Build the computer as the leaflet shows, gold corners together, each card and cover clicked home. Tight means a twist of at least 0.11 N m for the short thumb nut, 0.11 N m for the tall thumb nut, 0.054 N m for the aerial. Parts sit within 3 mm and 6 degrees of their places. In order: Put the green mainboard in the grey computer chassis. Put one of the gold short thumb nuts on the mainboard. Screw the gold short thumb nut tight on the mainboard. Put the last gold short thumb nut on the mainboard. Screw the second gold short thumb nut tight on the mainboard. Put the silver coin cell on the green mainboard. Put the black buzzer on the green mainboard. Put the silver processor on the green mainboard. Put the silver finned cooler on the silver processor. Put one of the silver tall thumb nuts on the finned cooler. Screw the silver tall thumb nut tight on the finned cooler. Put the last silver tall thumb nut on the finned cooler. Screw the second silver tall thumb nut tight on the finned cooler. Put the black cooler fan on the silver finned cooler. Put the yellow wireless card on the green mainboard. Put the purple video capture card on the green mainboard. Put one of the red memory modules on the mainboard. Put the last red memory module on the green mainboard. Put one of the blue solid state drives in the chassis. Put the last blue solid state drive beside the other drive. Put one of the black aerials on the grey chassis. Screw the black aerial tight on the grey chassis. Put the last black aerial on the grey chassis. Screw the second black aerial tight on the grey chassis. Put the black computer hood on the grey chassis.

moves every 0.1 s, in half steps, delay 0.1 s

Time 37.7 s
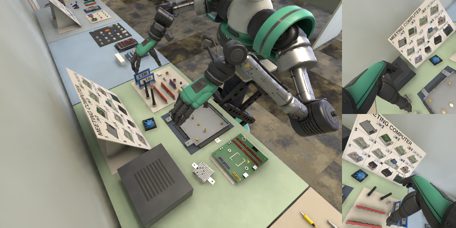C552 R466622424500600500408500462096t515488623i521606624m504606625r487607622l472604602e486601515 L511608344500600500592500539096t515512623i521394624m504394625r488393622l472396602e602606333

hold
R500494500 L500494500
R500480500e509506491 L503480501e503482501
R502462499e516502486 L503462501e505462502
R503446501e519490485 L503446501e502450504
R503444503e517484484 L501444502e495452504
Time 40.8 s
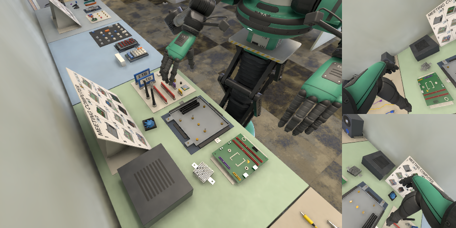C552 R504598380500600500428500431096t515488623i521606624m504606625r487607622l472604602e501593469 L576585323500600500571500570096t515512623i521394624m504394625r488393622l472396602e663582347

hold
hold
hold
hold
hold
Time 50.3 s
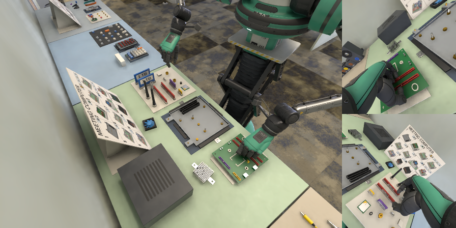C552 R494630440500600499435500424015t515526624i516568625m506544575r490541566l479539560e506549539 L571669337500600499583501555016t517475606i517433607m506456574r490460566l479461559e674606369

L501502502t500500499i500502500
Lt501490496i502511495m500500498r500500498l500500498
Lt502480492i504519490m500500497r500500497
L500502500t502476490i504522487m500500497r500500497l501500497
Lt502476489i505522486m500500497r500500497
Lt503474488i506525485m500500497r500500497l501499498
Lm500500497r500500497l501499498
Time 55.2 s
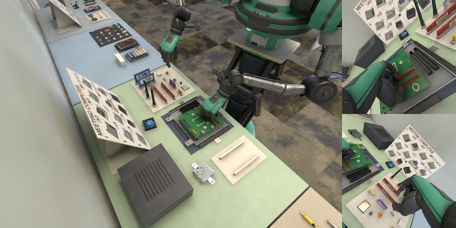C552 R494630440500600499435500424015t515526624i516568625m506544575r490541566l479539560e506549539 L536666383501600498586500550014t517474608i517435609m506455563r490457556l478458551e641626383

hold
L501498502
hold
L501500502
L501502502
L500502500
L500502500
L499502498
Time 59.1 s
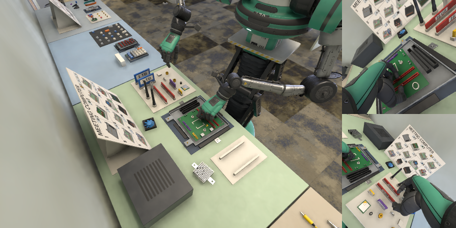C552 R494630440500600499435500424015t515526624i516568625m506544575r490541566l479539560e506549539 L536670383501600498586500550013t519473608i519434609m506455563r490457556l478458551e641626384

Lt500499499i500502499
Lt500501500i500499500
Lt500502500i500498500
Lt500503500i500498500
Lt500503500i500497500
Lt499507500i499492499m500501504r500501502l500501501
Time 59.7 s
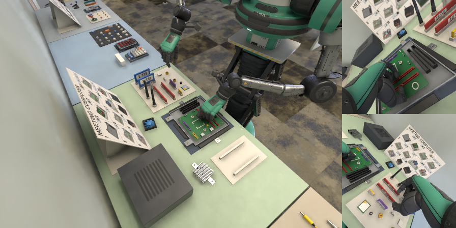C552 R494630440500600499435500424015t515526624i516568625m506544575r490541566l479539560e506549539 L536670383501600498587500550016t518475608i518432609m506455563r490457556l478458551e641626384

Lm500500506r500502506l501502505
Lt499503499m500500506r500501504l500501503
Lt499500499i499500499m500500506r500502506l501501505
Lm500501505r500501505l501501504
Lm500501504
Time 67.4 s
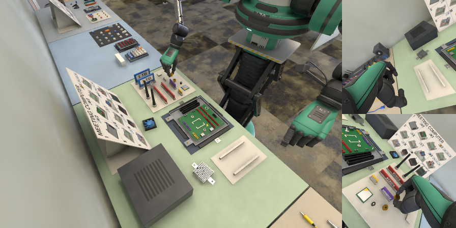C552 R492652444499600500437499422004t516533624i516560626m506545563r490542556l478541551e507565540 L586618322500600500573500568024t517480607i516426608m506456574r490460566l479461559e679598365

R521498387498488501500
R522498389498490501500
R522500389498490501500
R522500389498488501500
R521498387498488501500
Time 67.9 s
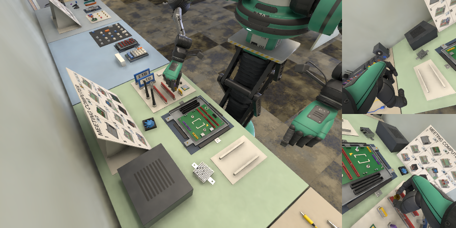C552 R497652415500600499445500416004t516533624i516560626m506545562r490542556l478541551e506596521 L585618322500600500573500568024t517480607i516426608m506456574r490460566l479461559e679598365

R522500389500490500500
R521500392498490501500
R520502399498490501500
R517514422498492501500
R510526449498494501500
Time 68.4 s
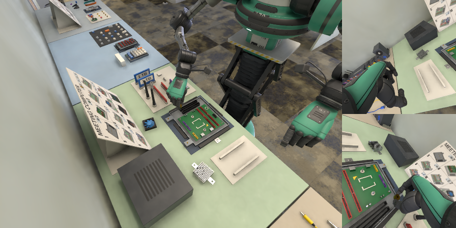C552 R502652387500600499454500411004t516533624i516560626m506545562r490542556l478541551e508608494 L585618322500600500573500568024t517480607i516426608m506456574r490460566l479461559e679597365

R504536476
R500536491
R500526500e502502499
hold
R498500501
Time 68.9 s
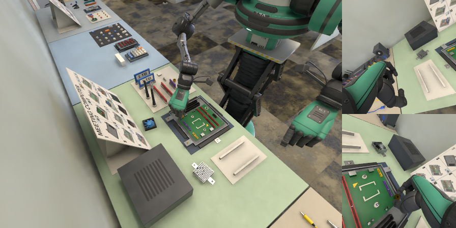C552 R504660379500600499457499410004t516533624i516560626m506545562r490542556l478541551e510611487 L585618322500600500573500568024t517480607i516426608m506456574r490460566l479461559e679598365

hold
hold
R498500501
R495502502
R492502506501500502500
R492502506
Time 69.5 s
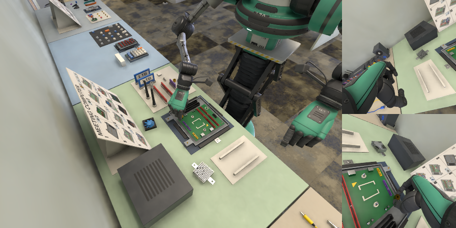C552 R503660379500600499457499410004t516533624i516560626m506545562r490542556l478541551e510610488 L585618322500600500573500568024t517480607i516426608m506456574r490460566l479461559e679598365

R494504505501500502500
R495506502
R496506502
R498508501
R500508500
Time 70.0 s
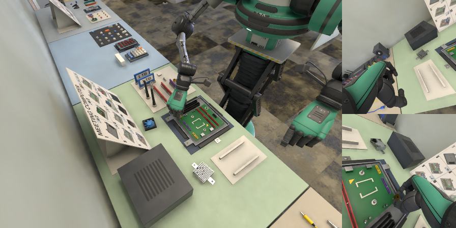C552 R502662380499600499457499410004t516533624i516560626m506545562r490542556l478541551e510610488 L585618322500600500573500568024t517480607i516426608m506456574r490460566l479461559e679598365

R500510500
R500500500
R500494500t500509498i501489496r500501499
hold
hold
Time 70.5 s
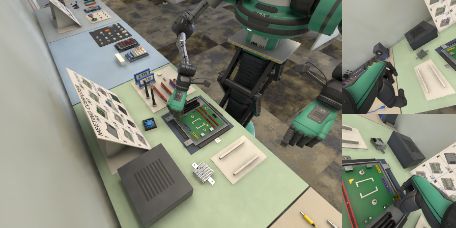C552 R502662380499600499457499410005t516532624i516559625m506545562r490543556l478541551e510610488 L585618322500600500573500568024t517480607i516426608m506456574r490460566l479461559e679598365

hold
hold
hold
R500500500
R501502502
R500504500
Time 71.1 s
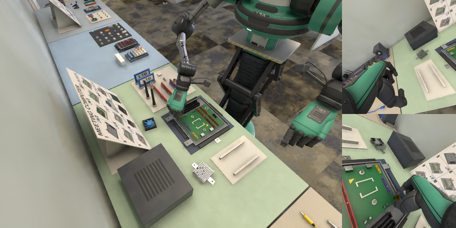C552 R501662380499600499457499410005t516532625i516559625m506545562r490543556l478541551e510610488 L585618322500600500573500568024t517480607i516426608m506456574r490460566l479461559e679598365

R498504501
R497502499
R499502498
R501502497
R502502499
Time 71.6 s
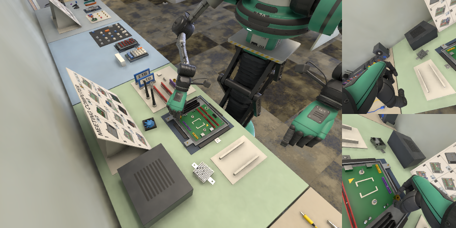C552 R501663380499600499457499410005t516532625i516558625m506545562r490543556l478541551e510611488 L585618322500600500573500568024t517480607i516426608m506456574r490460566l479461559e679598365

R503502501
R503502501
R503502503
R502504504
R500502504
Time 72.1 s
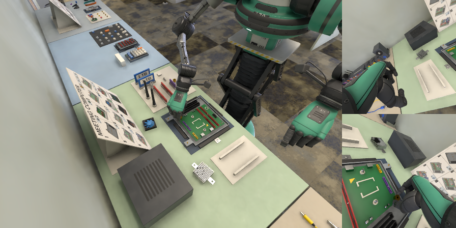C552 R502664380498600499457499410005t516532625i516559625m506545562r490543556l478541551e510611488 L585618322500600500573500568024t517480607i516426608m506456574r490460566l479461559e679598365

R498502505
R497504503
R495504502
hold
R496502500
hold
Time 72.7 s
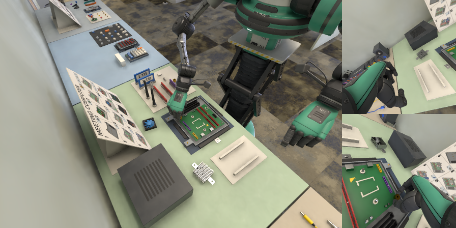C552 R502664380499600499457499410004t516533625i516559625m506545562r490543556l478541551e510611488 L586618322500600500573500568024t517480607i516426608m506456574r490460566l479461559e679598365

R498502501
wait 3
Rt500505498i501495498m500500501r500500501l500500501
Rt500496500i500504500m500500502r500499502l500499502
Rt499495500i501505500m500500503
Rt494497500i505503500r500499502l501499502
Rt490501500i510499500m500500502r500500502
Rt488505500i511495500m500499502l501500502
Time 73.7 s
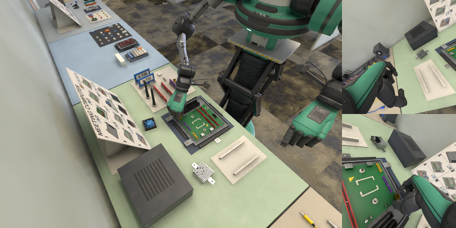C552 R501665381499600499457499410011t515529624i518563625m506545565r490542558l478540553e510611488 L585618322500600500573500568024t517480607i516426608m506456574r490460566l479461559e679598365

Rt492506500i507494500r500500501
Rt499508500i501493499m500500502r500500501
Rt506510499i496490498l500500501
Rt509511499i494488497r500500501
Rt509506499i495491497
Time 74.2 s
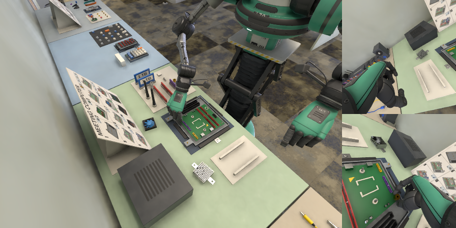C552 R501664380499600499457499410000t505537624i527556625m506545568r490542560l479540555e510611488 L585618322500600500573500568024t517480607i516426608m506456574r490460566l479461559e679598365

R501500502i496492497
Rt509506498i496492496
Rt509507498i496491496m500500501
Rt509508497i495491496r500500501
Rt510509497
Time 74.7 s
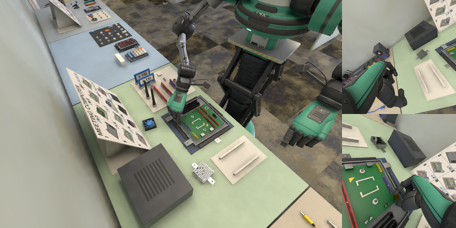C552 R501664380499600499457499410001t508535625i523558626m506545568r490542561l479540555e510611488 L585618322500600500573500568024t517480607i516426608m506456574r490460566l479461559e679598365

Ri496490496l500500501
Rt509511497
hold
Rt504499500i499500500
Rt503496500i499504500
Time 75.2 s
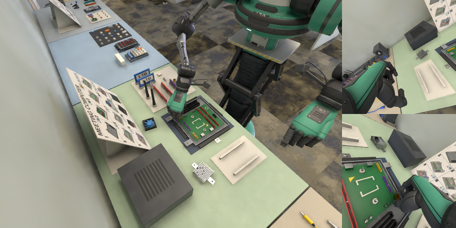C552 R501664381498600499457499410004t515533625i517560626m506545569r490542562l478540556e510611488 L585618322500600500573500568024t517480607i516426608m506456574r490460566l479461559e679598365

Rt502495500
Rt497497499i502503499
Rt490500500i507500500
Rt487504500i511497500
Rt489506500i511494500
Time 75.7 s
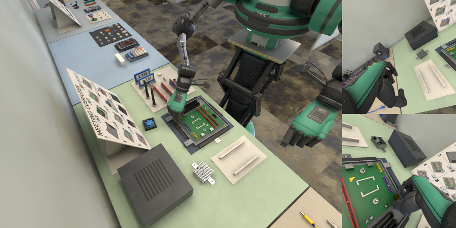C552 R502665381499600499457499410011t513528625i519564625m506545569r490542562l478540556e510611488 L585618322500600500573500568024t517480607i516426608m506456574r490460566l479461559e679598365

Rt496507499i505493499
Rt503509499i498491498
Rt508511499i494488497
Rt509507500i494490498
Rt509506499i495491497
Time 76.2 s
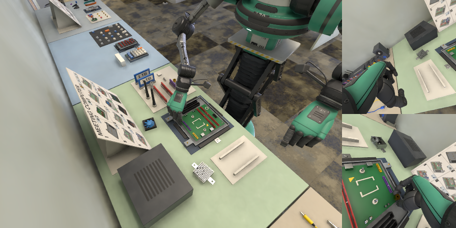C552 R502664380499600499457499410000t506537624i527556625m506545569r490542562l478540556e510611488 L585618322500600500573500568024t517480607i516426608m506456574r490460566l479461559e679598365

hold
Rt509507498i496491496
Rt510508498i496491496
Rt510509497i495491496
Rt510510497i495490496
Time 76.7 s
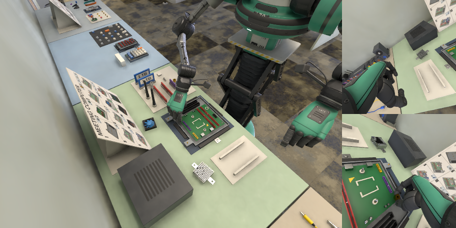C552 R502664380499600499457499410001t508535625i523558626m506545569r490542562l478540556e510611488 L585618322500600500573500568024t517480607i516426608m506456574r490460566l479461559e679598365

Rt510510496
Rt508511496
Rt504499500i498500500
Rt503497500i499502500
Rt503495500i499504500
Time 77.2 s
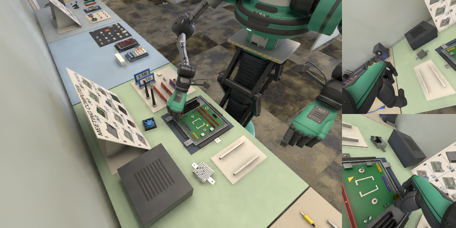C552 R501665381498600499457499410005t515533625i516560626m506545569r490542562l478540556e510611488 L585618322500600500573500568024t517480607i516426608m506456574r490460566l479461559e679598365

Rt500496500i501503499
Rt493498500i505501499
Rt488502500i511498500
Rt487506500i512495500
Rt492507500i507494500
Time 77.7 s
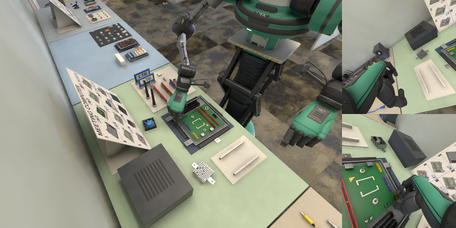C552 R502665381499600499457499410010t511528625i521563625m506545569r490542562l478540556e510611488 L585618322500600500573500568024t517480607i516426608m506456574r490460566l479461559e679598365

Rt500509499i500492498
Rt507511498i495489497
Rt509511498i494488496
Rt509506499i495491497
hold
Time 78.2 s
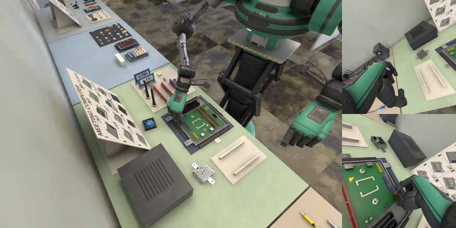C552 R502665380499600499457499410000t506538624i526556625m506545569r490542562l478540556e510611488 L585618322500600500573500568024t517480607i516426608m506456574r490460566l479461559e679598365

Rt510506499i496491497
Rt510507498i495491496
Rt510508497i495490496
Rt509509497i495490496
Rt508510497i496489496
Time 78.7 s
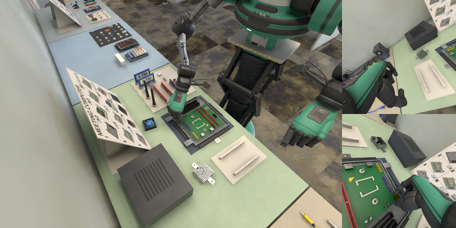C552 R501664380498600499457499410002t511534625i522559626m506545569r490542562l478540556e510611488 L585618322500600500573500568024t517480607i516426608m506456574r490460566l479461559e679598365

Rt507511496
Rt506512496
Rt502498500i499501500
Rt501495500i499504500
Rt500495500
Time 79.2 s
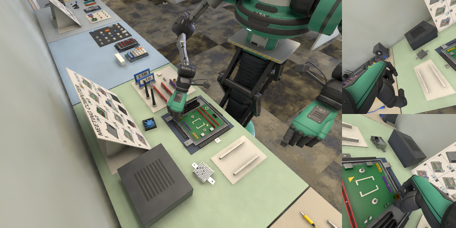C552 R501665381498600499457499410005t517533625i516560626m506545569r490542562l478540556e510611488 L585618322500600500573500568024t517480607i516426608m506456574r490460566l479461559e679598365

Rt496497500i504502500
Rt490501500i509500500
Rt487505500i512496500
Rt490507499i509494499
Rt497508500i503493499
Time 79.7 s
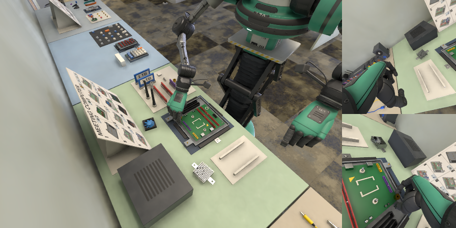C552 R502665381499600499457499410009t508530625i524562626m506545569r490542562l478540556e510611488 L585618322500600500573500568024t517480607i516426608m506456574r490460566l479461559e679598365

Rt505510499i497491498
Rt508511499i494489497
R500500500t509506499i495491497
Rt509506499
Ri496492497
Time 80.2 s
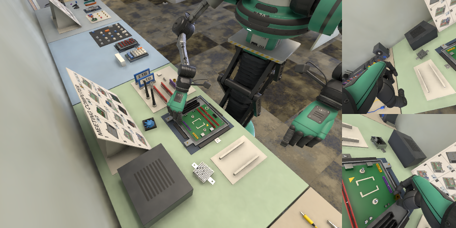C552 R502664380499600499457499410000t506537625i526556625m506545569r490542562l478540556e510611488 L585618322500600500573500568024t517480607i516426608m506456574r490460566l479461559e679598365

Rt509507498i495492496
Rt510507497i495491496
Rt510508497i495491496
Rt510510497i496490496
Ri497489496
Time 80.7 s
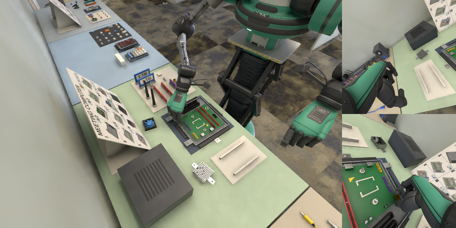C552 R502665380498600499457499410003t510534625i521558626m506545569r490542562l478540556e510611488 L585618322500600500573500568024t517480607i516426608m506456574r490460566l479461559e679598365

Rt508512496
Rt504500500i498500500
Rt503496500i499503500
Rt502495500i499504500
Rt499497499i502503499
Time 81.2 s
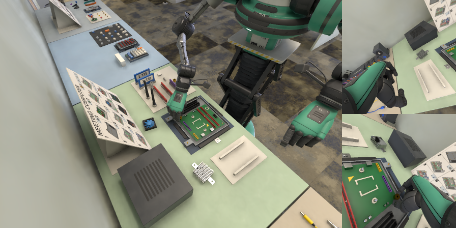C552 R501665381498600499457499410007t516531625i515561626m506545569r490542562l478540556e510611488 L585618322500600500573500568024t517480607i516426608m506456574r490460566l479461559e679598365

Rt493499500i507501500
Rt488503500i511498500
Rt488506500i511495500
Rt494507499i506493499
Rt502509499i499491498
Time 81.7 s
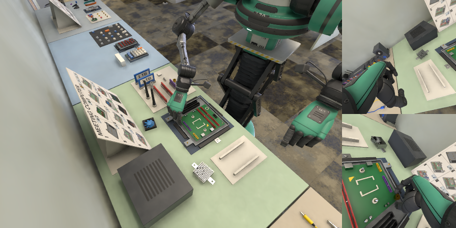C552 R502665381499600499457499410007t505531625i526561625m506545569r490542562l478540556e510611488 L585618322500600500573500568024t517480607i516426608m506456574r490460566l479461559e679598365

Rt508511499i495489498
Rt508511499i494489497
Rt509507499i495491497
hold
Rt510507498i496491496
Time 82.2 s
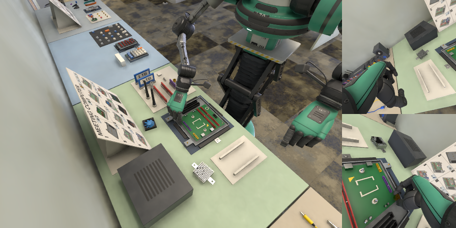C552 R502664380499600499457499410000t506537625i525556626m506545569r490542562l478540556e510611488 L585618322500600500573500568024t517480607i516426608m506456574r490460566l479461559e679598365

Rt510508498i495491496
Rt511508497i495491496
Rt510509497i495490496
Rt510510497
hold
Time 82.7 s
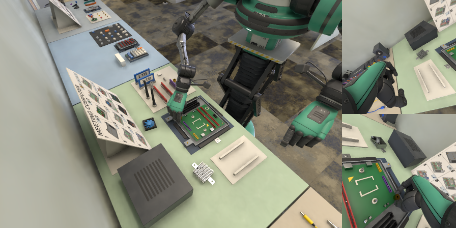C552 R501665380498600499457499410003t512534625i519559626m506545569r490542562l478540556e510611488 L585618322500600500573500568024t517480607i516426608m506456574r490460566l479461559e679598365

hold
Rt503498500i499502500
Rt502495500i499504500
Rt500495499
Rt495497499i504502499
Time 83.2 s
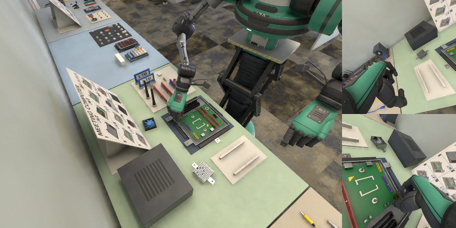C552 R501665381499600499457499410007t517531625i516562626m506545569r490542562l478540556e510611488 L585618322500600500573500568024t517480607i516426608m506456574r490460566l479461559e679598365

Rt489501500i510499500
Rt487505500i512496500
Rt491507500i508494500
Rt498508500i501492499
Rt506510499i496490497
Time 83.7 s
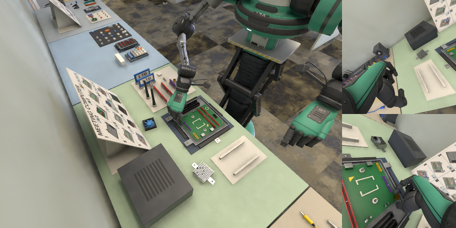C552 R502665381499600499457499410005t504532625i528560626m506545569r490542562l478540556e510611488 L585618322500600500573500568024t517480607i516426608m506456574r490460566l479461559e679598365

Rt509511498i495488496
Rt509506499i495491497
Rt509506499
Ri495492497
Rt509507498
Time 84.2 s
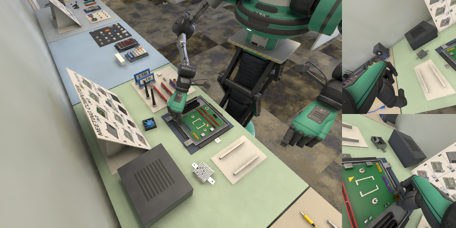C552 R502665380499600499457499410000t507536625i525556626m506545569r490542562l478540556e510611488 L585618322500600500573500568024t517480607i516426608m506456574r490460566l479461559e679598365

Rt509508497i495491496
Rt510509497
Ri496490496
Rt509511496
Ri499489496
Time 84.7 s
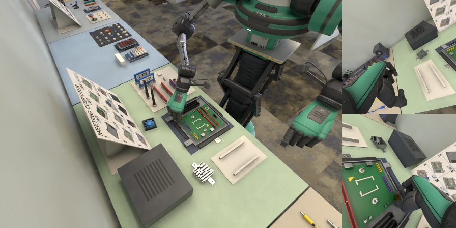C552 R501665380498600499457499410004t513533625i519559626m506545569r490542562l478540556e510611488 L585618322500600500573500568024t517480607i516426608m506456574r490460566l479461559e679598365

Rt503499500i498501500
Rt503496500i498504500
Rt503496500i499504500
Rt498497500i502503500
Rt491500500i508500500
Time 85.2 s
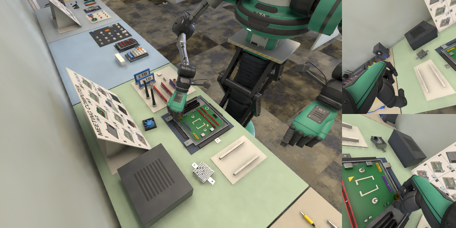C552 R501665381499600499457499410009t517529625i515562626m506545569r490542562l478540556e510611488 L585618322500600500573500568024t517480607i516426608m506456574r490460566l479461559e679598365

Rt487504500i512497500
R500500500t489506500i511495500
Rt496507500i505493499
Rt503510499i498491498
Rt508512498i494488496
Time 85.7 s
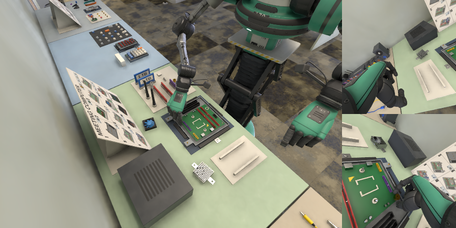C552 R502665380499600499457499410003t503533625i529558626m506545569r490542562l478540556e510611488 L585618322500600500573500568024t517480607i516426608m506456574r490460566l479461559e679598365

Rt509507499i494491497
Rt509506499
Ri496492497
Rt509507498i496492497
Rt510508497i496491496
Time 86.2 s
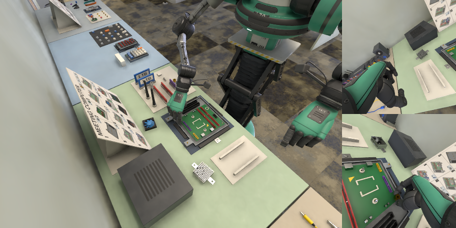C552 R502665380499600499457499410000t507536625i525557625m506545569r490542562l478540556e510611488 L585618322500600500573500568024t517480607i516426608m506456574r490460566l479461559e679598365

Rt510509497i495491496
Rt510510497
Rt509511496i496489496
Rt508512496
Rt504500500i498500500
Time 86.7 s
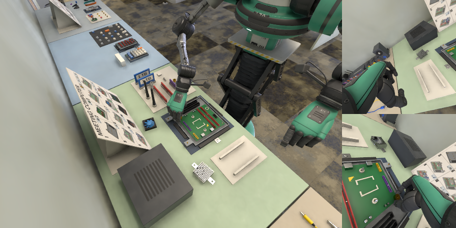C552 R501665381498600499457499410004t513533625i518559626m506545569r490542562l478540556e510611488 L585618322500600500573500568024t517480607i516426608m506456574r490460566l479461559e679598365

Rt503497500i500503500
Rt503495500i500504500
Rt500497499i501503499
Rt494499500i505501500
Rt489503500i510498500
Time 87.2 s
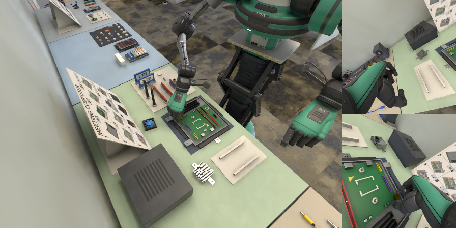C552 R501665381498600499457499410010t516528625i516563625m506545569r490542562l478540556e510611488 L585618322500600500573500568024t517480607i516426608m506456574r490460566l479461559e679598365

Rt487505500i511495500
Rt492507500i507494500
Rt500509500i500492499
Rt507511499i496489498
Rt509511498i494488496
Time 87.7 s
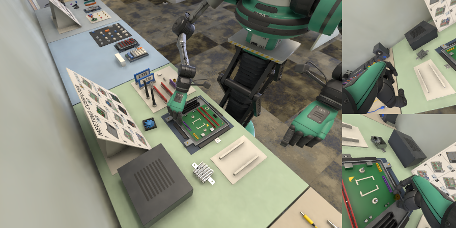C552 R502665380499600499457499410001t503535625i528557625m506545569r490542562l478540556e510611488 L585618322500600500573500568024t517480607i516426608m506456574r490460566l479461559e679598365

Rt510506499i496491497
Ri496492497
Rt510506498i496492496
Rt510507498i495491496
Rt511507497i495491495
